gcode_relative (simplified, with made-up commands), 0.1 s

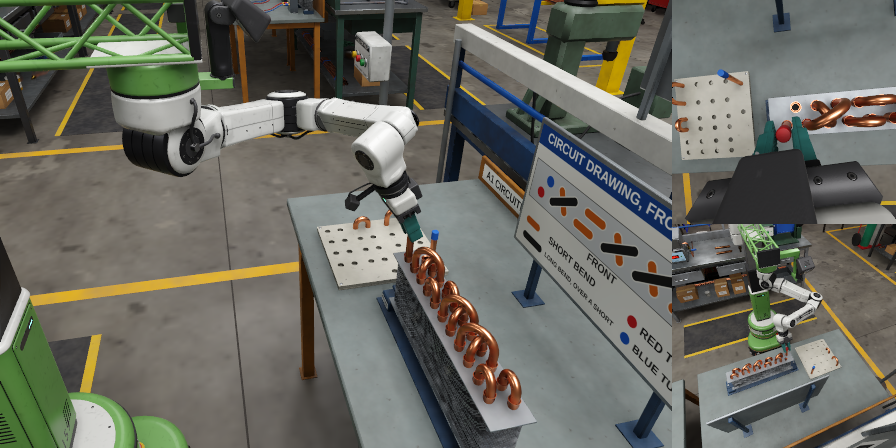R 800 -30 239, 42 4 -91, 9 -100 0, 24. Base. Camera 425 -890 856, 20 81 -55, 97 -22 2

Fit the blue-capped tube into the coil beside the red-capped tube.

G91 G1 X0.5 Y-0.1 Z2.3
